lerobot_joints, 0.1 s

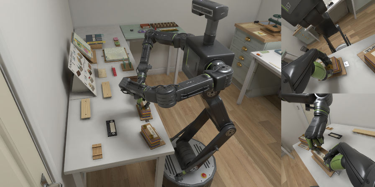R joints 79 58 -114 119 76 -8 50, 370 -63 79, -30 65 -70, 90 43 2, 0, tips 16 41 124, 23 50 125, 5 46 121, -10 41 61, -21 40 55. L joints 84 15 -101 75 124 -89 -111, 399 31 81, -1 0 -100, 97 22 -1, 16, tips 15 -30 124, 24 -61 125, 6 -62 125, -10 -43 56, -22 -42 50. Torso joints 472. Base. Camera 636 999 927, -18 -78 -60, -98 21 1
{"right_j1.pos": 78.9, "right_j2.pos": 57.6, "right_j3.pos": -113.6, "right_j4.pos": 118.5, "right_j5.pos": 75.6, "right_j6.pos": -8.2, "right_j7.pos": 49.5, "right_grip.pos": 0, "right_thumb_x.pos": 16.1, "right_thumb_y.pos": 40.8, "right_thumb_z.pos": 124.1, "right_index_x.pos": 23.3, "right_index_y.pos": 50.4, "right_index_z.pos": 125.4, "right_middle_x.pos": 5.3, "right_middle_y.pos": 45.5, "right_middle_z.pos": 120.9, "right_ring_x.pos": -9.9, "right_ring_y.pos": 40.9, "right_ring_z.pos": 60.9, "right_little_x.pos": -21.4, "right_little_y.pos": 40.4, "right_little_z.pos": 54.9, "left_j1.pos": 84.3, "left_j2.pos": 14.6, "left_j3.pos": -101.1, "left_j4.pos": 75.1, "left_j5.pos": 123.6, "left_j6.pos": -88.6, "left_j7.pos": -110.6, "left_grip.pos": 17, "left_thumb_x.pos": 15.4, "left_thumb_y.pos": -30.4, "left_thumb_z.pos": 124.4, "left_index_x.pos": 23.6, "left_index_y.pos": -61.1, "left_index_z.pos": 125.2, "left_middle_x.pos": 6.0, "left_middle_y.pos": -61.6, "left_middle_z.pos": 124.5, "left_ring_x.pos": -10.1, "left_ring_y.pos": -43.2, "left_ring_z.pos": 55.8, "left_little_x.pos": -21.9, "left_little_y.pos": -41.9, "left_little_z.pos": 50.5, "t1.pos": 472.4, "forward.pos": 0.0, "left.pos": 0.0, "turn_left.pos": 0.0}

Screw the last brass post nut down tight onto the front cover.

{"right_j1.pos": 77.8, "right_j2.pos": 57.0, "right_j3.pos": -114.7, "right_j4.pos": 117.3, "right_j5.pos": 75.6, "right_j6.pos": -7.7, "right_j7.pos": 48.7, "right_grip.pos": 0, "right_thumb_x.pos": 16.5, "right_thumb_y.pos": 44.6, "right_thumb_z.pos": 122.4, "right_index_x.pos": 22.7, "right_index_y.pos": 48.4, "right_index_z.pos": 124.6, "right_middle_x.pos": 5.6, "right_middle_y.pos": 49.6, "right_middle_z.pos": 124.8, "right_ring_x.pos": -10.1, "right_ring_y.pos": 41.2, "right_ring_z.pos": 60.9, "right_little_x.pos": -21.0, "right_little_y.pos": 40.3, "right_little_z.pos": 54.7, "left_j1.pos": 84.7, "left_j2.pos": 7.1, "left_j3.pos": -102.2, "left_j4.pos": 70.4, "left_j5.pos": 117.7, "left_j6.pos": -100.5, "left_j7.pos": -129.3, "left_grip.pos": 1, "left_thumb_x.pos": 16.4, "left_thumb_y.pos": -40.4, "left_thumb_z.pos": 121.4, "left_index_x.pos": 23.6, "left_index_y.pos": -58.4, "left_index_z.pos": 124.1, "left_middle_x.pos": 6.0, "left_middle_y.pos": -57.9, "left_middle_z.pos": 123.7, "left_ring_x.pos": -10.3, "left_ring_y.pos": -43.5, "left_ring_z.pos": 55.6, "left_little_x.pos": -21.5, "left_little_y.pos": -41.9, "left_little_z.pos": 50.5, "t1.pos": 474.0, "forward.pos": 0.0, "left.pos": -0.1, "turn_left.pos": 0.0}
